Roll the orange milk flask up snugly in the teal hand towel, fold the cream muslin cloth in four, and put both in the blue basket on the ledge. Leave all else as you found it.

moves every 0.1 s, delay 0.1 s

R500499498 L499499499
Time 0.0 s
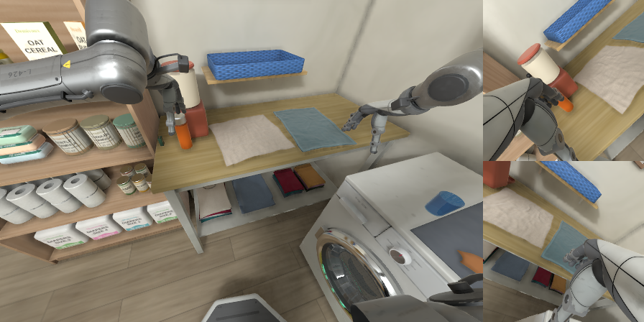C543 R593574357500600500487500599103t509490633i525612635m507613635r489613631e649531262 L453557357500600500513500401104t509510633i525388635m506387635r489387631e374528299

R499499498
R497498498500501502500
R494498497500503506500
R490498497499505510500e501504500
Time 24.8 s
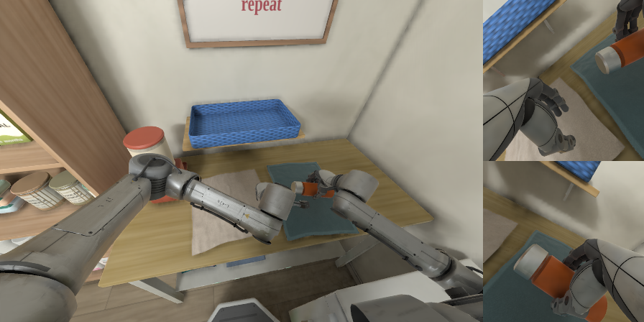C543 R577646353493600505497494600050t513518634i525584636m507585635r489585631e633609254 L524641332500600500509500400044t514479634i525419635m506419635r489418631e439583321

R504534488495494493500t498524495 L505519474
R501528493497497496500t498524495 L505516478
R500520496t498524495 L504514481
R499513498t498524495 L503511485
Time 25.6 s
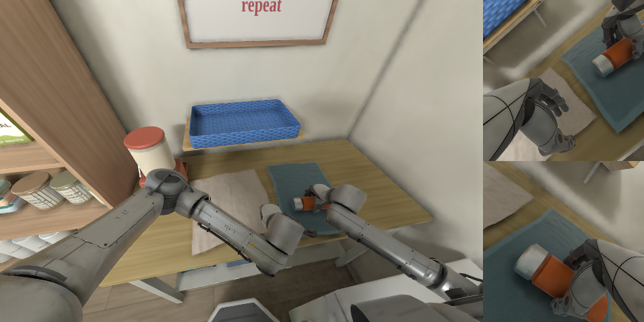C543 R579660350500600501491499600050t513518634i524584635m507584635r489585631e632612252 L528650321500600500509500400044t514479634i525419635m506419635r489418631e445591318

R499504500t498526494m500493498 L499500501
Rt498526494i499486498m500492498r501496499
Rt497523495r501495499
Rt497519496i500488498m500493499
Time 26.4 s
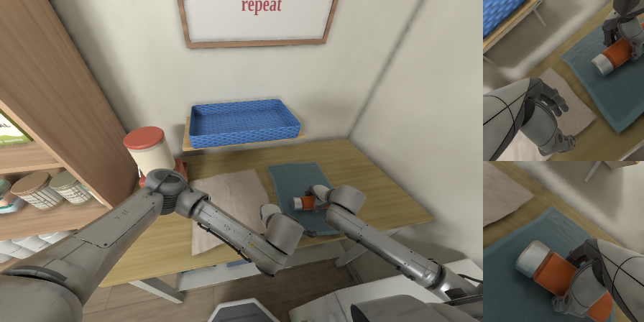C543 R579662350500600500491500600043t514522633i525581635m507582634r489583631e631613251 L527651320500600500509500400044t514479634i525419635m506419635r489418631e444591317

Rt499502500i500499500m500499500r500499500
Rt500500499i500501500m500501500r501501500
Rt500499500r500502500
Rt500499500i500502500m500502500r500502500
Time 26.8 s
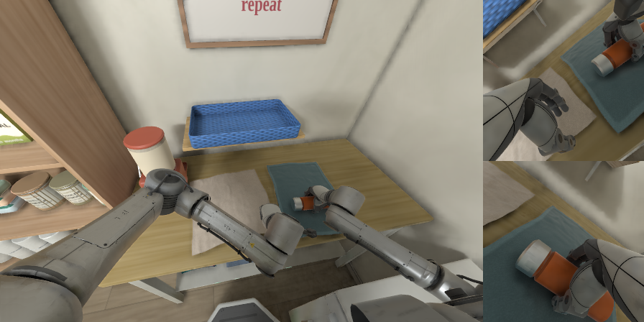C543 R579663350500600500491500600044t514521633i525582635m507582634r490584631e631613251 L527651320500600500509500400044t514479634i525419635m506419635r489418631e444591317

Rt500499500i500502500m500502500r500502500
Rt499496500i500505500m500505500r500504500
Rt498490500i500510500m500510500r500508500
Rt498488501i500514500m500515501r499510500
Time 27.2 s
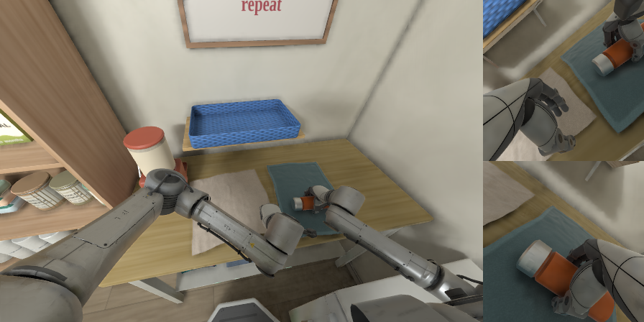C543 R579663350500600500491500600057t513515633i525588635m507589634r490590631e631613251 L527651320500600500509500400044t514479634i525419635m506419635r489418631e444591317

Rt498490501i500513500m500509501r499507500
Ri500509500r499502500
Ri500505500
R500498499i500504500
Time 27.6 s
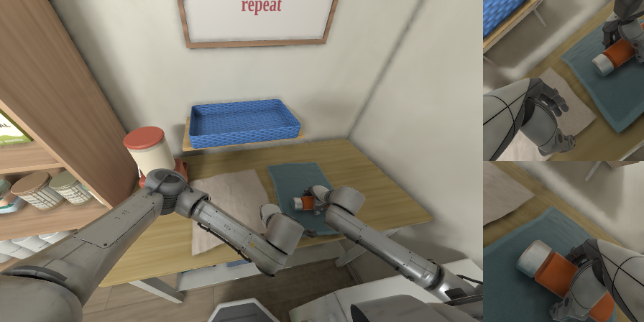C543 R579663350500600500491500600073t512508634i525599635m507595635r489594631e631613251 L527651320500600500509500400044t514479634i525419635m506419635r489418631e444591317

R500492499t500505500i500497500m499499500r500496500
R499485499t501512499i500491500m499497500
R499476499t501521498i499486500m500494499e509487508
R500470498t501523497i499485500m500492500r500498500
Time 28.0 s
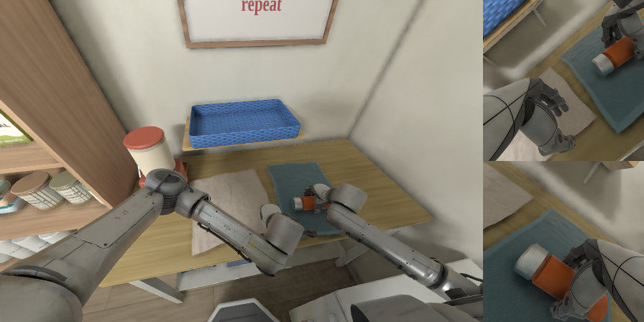C543 R579657350500600500491500600058t513518634i525592635m506592635r489591631e633611252 L527651320500600500509500400044t514479634i525419635m506419635r489418631e444591317

R504465495t499495500i501500500m500499500r500498500
R511466490t499504499i500495499m500498500r500495500
R521478482t500504500i500494500m500496500r500494500
R528491477t501512499i499491500m500494500r500493500
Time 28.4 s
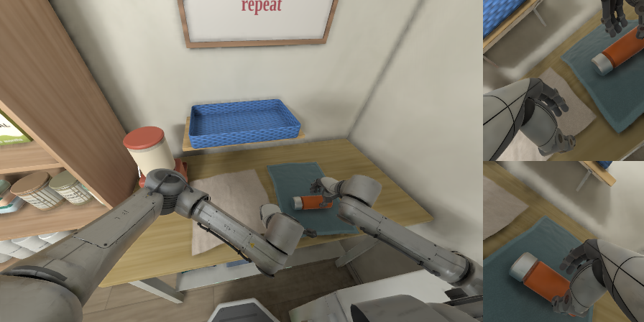C543 R584645346500600500491500600045t515525633i525585635m506588635r489586631e640601250 L527651320500600500509500400044t514479634i525419635m506419635r489418631e444591317

R533500473t499495501i500500501m500499500r500499500
R534504473i501500500m500499500r500498500 L502499499
R533506473t498491501i501500500m500496500r500498500 L509500499
R532507474t499496500r500498500 L518501499e520499499
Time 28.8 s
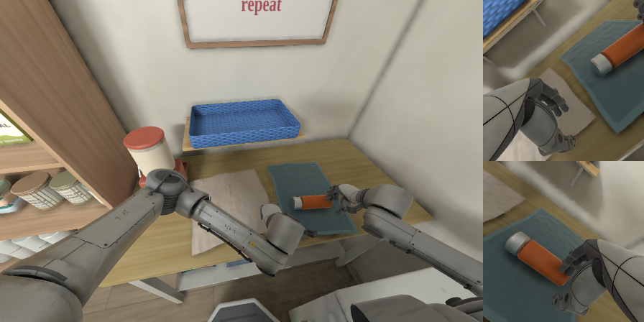C543 R598646336500600500491500600045t514522634i525582635m506584635r489583631e645591234 L529651321500600500509500400044t514479634i525419635m506419635r489418631e446592317

R532509475i500499500m500497500 L530502499e530499497
R530514477 L539503499e538501493
R522522482 L545505499e543501490
R512528488 L544509499e542502488
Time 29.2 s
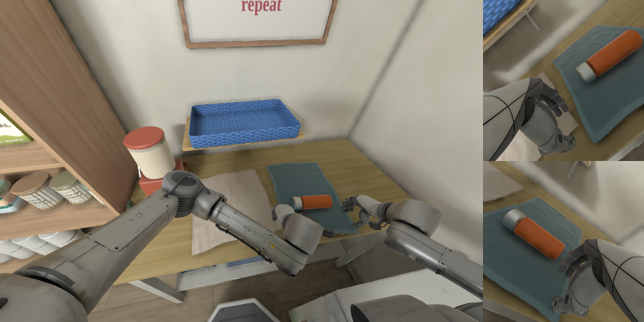C543 R609653327500600500491500600044t514520634i525581635m506581635r489582631e645586221 L544653321499600500509500400044t514479634i525419635m506419635r489418631e460592315

R504526495 L532518499e531506487
R500521498 L517524499e518510488
R498514499 L505522499e508509492
R498511499 L500517499
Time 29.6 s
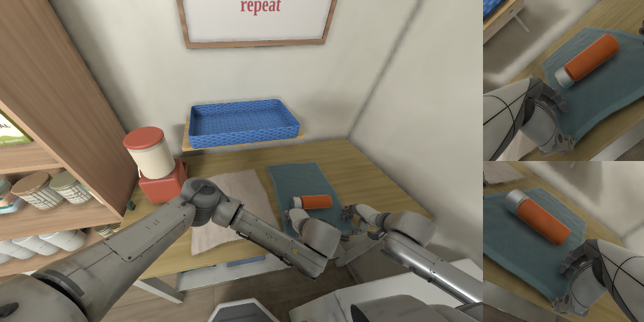C543 R611662326500600500491500600045t514520634i525581635m506581635r489582631e642592219 L553661321499600500509500400044t514479634i525419635m506419635r489418631e469595310

R499508499 L499512499
R499508498i500501500 L499509499
R500508498m500501501 L499508499m500500501
hold
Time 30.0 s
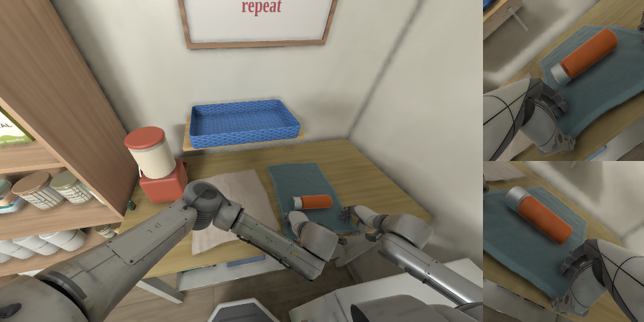C543 R611664327500600502491498600044t514520634i524580635m506581634r489582631e642594220 L554664322500600501509501400044t514479634i525419635m506419634r489418631e470596310

Ri500502501
Rt500500501
R500507498i501502501m501502502 L499506499i500499501
R500504498i501503501 L499504499t500501501m500499502
R500502498t500502500i501499500m501499501r500498500 L499502499t500499500i500501500m500501501r500502500
Rt501505500i500495500m500495500r500495500 Lt501496500i500505500m500504500r500505500
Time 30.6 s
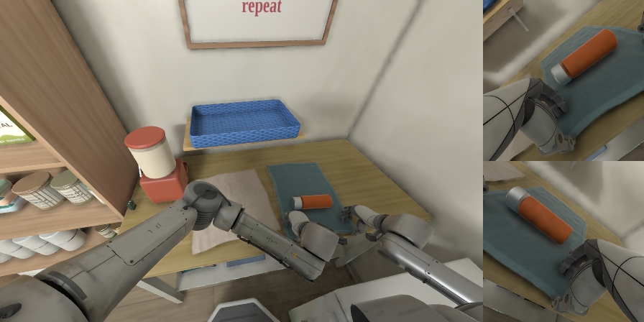C543 R611663327500600502491499600043t514521634i525580635m507581635r489582631e642593220 L554663322500600501509501400044t514479634i525419635m506419635r489418631e470596310

Rt501506500 Lt501495500m500505500
Ri500495500m500495500r500495500 Lr500505500
Rt501505500i500495500m500495500r500495500 Lt501496500i500505500m500504500r500505500
Rt501505500i500495500r500495500 Lt501496500i500505500m500504500r500505500
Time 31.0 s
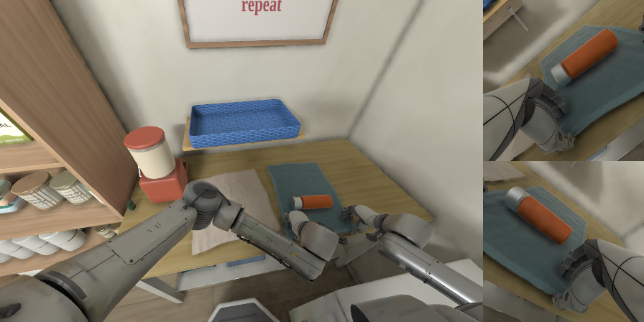C543 R611663326500600501491499600034t515526634i525577635m507576635r489576631e642593219 L554663321500600501509501400036t514475634i525422635m506423635r489424631e470596310

Ri500495500m500495500r500495500 Lt501496500i500505500m500504500r500505500
Rt501505500i500494500m500495500r500495500 Lt501496500i500505500m500504500r500505500
Rt501504500i500494500r500495500 Lt501496500i500506500m500504500r500505500
Rt501504500i500494500m500495500r500495500 Lt501496500i500506500m500504500r500505500
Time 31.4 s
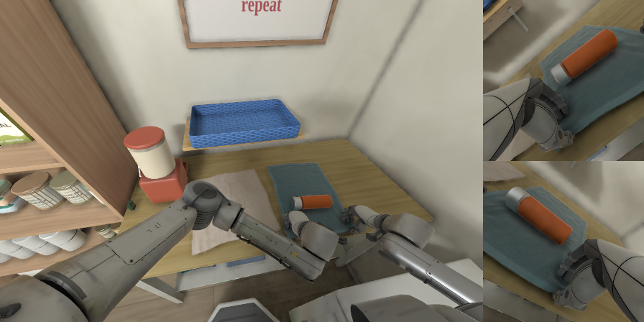C543 R611663326500600501491499600024t515532634i525573636m507571635r489570631e642593219 L554663321500600501509501400029t515471634i525425636m506427635r489430631e470596310

Rt501505500i500493500m500495500r500495500 L499503498t501496500i500502499m500504500r500505500
Ri500493499m500495500r500495500 Lt501496500m500504500r500505500
Rt501505500i499498499m500495500r500495500 Lt501496500m500504500r500505500
Rt501505500m500495500r500495500 Lt501496500i500499500m500504500r500505500
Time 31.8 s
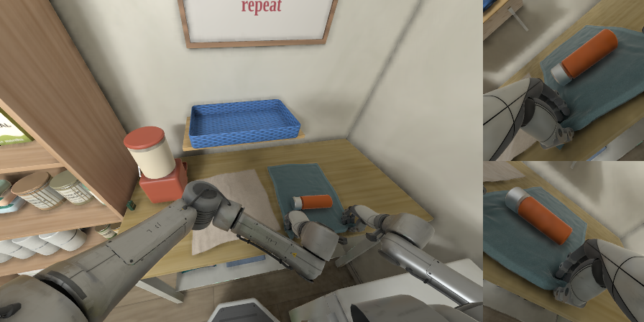C543 R611663326500600501491499600013t516537634i526567636m507566635r489564631e642593219 L554663321500600501509501400021t516466634i525427635m506430635r489436631e470596310

Rm500495500r500495500 Lt501496500m500504500r500505500
Rt501505500m500495500r500495500 Lt501496500m500504500r500505500
Rt501505500i500501500m500495500r500495500 Li500498500m500500501r500505500
Rt501505500m499500500r500495500 Lt501497500m500499500r500505500
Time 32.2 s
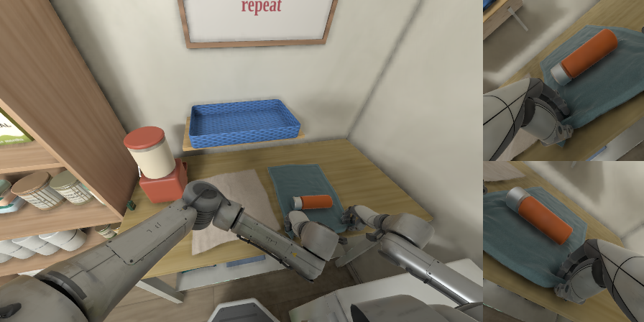C543 R611663326500600501491499600007t517541635i525567635m507562635r489558631e642593219 L554663321500600501509501400016t517461634i525427635m507433635r489442632e470596310

Rt501506500r500495500 Lt501497500r500506500
R500503498t501507500i500502501m500501500r500496500 Lt501497500i500497501
Rt501506499i500501500m500499500r500504500 Lt501497501
Rt502519492i499491498m500493498r500507500 Lt501497501m500499501
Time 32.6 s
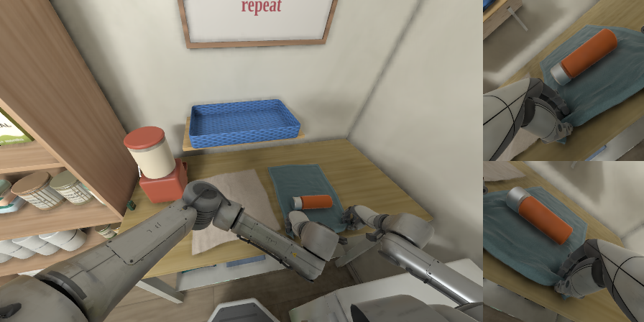C543 R611663326500600501491499600004t517545636i525568635m506563635r489552632e642593220 L554663321500600501508501400014t517458634i525425635m507431635r489448632e470596310

Rt504533483i498482494m499488495r500506500 Lt501496500
Rt505540477i498478492m499486494 Lt501494499
Rt505538478 Li500501500m500501500r500488500
Rt505537478 Lt502482492i499509498m500505498r500484500
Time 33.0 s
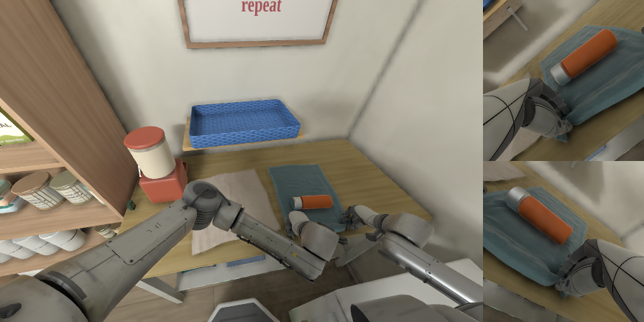C543 R611663326500600501491499600000t518548634i526565634m506563635r489559632e642593220 L554663321500600501508501400009t518453634i525425635m507431635r489447632e470596310

Rt505537479 Lt504470485i499517496m499509497r500486500
Rt505537479 Lt504466480i498520494m499511496
Rt505537479 Lt504470482
Rt505537479 Lt503470482
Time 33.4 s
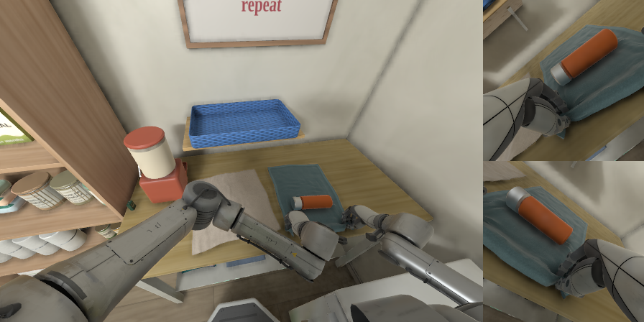C543 R611663326500600501491499600000t518549634i526565634m506563635r489559632e642593220 L554663321500600501509501400000t519446632i524429634m506433634r489433632e470596310

Rt505537479 Lt503470482
Rt505537479 Lt503470482
R500502496t505537479 L499501496500500500500t503470482
R501499488500501500500t505537479 L499499488501500500500t503470482
R501496480502501500500t505537479 L499495480502500500500t503470482
R500489473504501499500t505537479 L498488475504500500500t503470482e505500498
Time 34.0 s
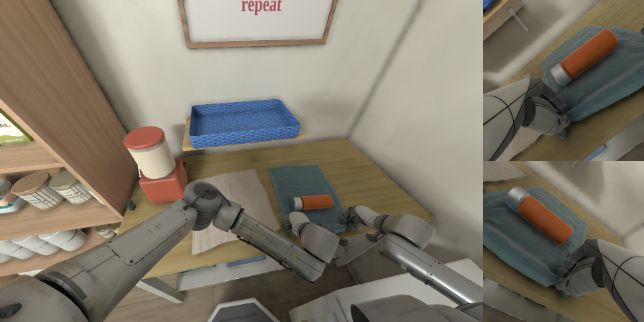C543 R611663323500600501492499600000t518549634i526565635m506563635r489559632e641592214 L554663318500600502508502400000t519446632i524429634m506433634r489433632e470597308

R498482475505500498500t505536479 L498481477505500499500t503470482r500501500e506496500
R497475488506500498500t505536479 L498475489505500499500t503470482
R498472503506500498500t505536479 L498472504505500500500t503470482
R498472514505500499500t505536479 L497472515505500500500t503471482
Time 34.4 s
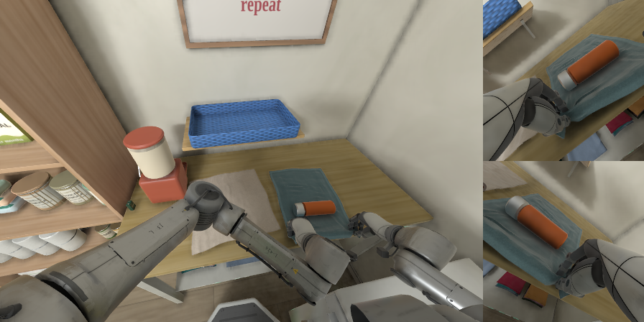C543 R611653318503599510492490599000t518549634i526565635m506562636r489559632e639590206 L553653314501599510508510401000t519446632i524429635m506433635r489434632e471594311

R498474519504500499500t505536479 L498474518504500500500t503471482
R497476522503500499500t505536479 L497477521503500500500t503471482e497482510
R497480523503500499500t505536479 L497481524503500500500t503471482e498472514
R496486527t505536479 L496487527t503471482e497470514
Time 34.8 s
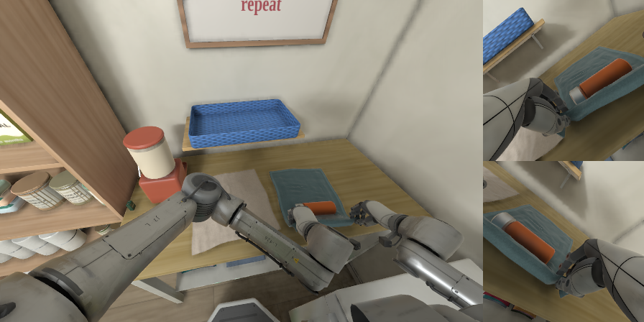C543 R610645326504599515492486599000t518549634i526565635m506562636r489559632e641589212 L553645321501599514508514401000t519446632i524429635m506433635r489434632e469586315

R496492530t505536479 L496492530t503471482e495479510
R496497531t505536479 L496497531t503471482e493490506
R497501531500500500500t505536479 L496501532499500500500t503471482e493494505
R497505530498500501500t505536479 L496505531498500500500t503471482e494495504
